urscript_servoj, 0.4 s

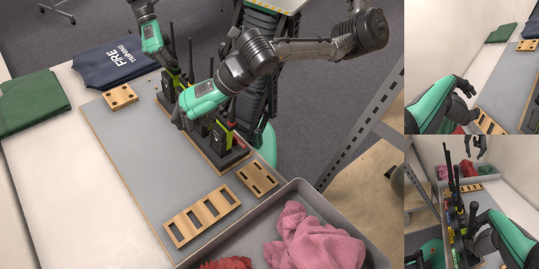R joints 25 52 -43 113 74 -62 16, 366 -101 232, -39 29 -87, 80 57 -18, 11, tips 14 32 124, 24 58 125, 7 59 126, -9 41 57, -22 41 52. L joints 48 33 -35 79 64 -73 -23, 582 177 312, -1 -2 -100, -70 71 -1, 30, tips 15 -24 124, 24 -69 126, 7 -69 125, -10 -40 66, -22 -39 59. Torso joints 455. Base. Camera 888 441 786, -48 -39 -79, -63 78 0
servoj([0.4319, 0.9048, -0.7418, 1.9739, 1.2844, -1.0828, 0.2772]) # right
rq_move(225) # right
set_thumb([0.014, 0.032, 0.124]) # right
set_index([0.024, 0.058, 0.125]) # right
set_middle([0.007, 0.059, 0.126]) # right
set_ring([-0.009, 0.041, 0.057]) # right
set_little([-0.022, 0.041, 0.052]) # right
servoj([0.8421, 0.5766, -0.6053, 1.3754, 1.1247, -1.2654, -0.4005]) # left
rq_move(176) # left
set_thumb([0.015, -0.024, 0.124]) # left
set_index([0.024, -0.069, 0.126]) # left
set_middle([0.007, -0.069, 0.125]) # left
set_ring([-0.010, -0.040, 0.066]) # left
set_little([-0.022, -0.039, 0.059]) # left
set_torso([0.455])
set_base([0.000, 0.000, 0.0000])

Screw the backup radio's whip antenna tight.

servoj([0.0924, 0.8570, -0.6148, 2.3015, 0.4357, -1.1873, 1.4021]) # right
rq_move(255) # right
set_thumb([0.018, 0.051, 0.117]) # right
set_index([0.022, 0.050, 0.122]) # right
set_middle([0.006, 0.047, 0.120]) # right
set_ring([-0.010, 0.043, 0.056]) # right
set_little([-0.022, 0.042, 0.051]) # right
servoj([0.8428, 0.5775, -0.6047, 1.3758, 1.1253, -1.2660, -0.4009]) # left
set_index([0.024, -0.070, 0.126]) # left
set_middle([0.006, -0.069, 0.125]) # left
set_ring([-0.010, -0.040, 0.065]) # left
set_little([-0.021, -0.039, 0.059]) # left
set_base([0.000, 0.000, -0.0003])
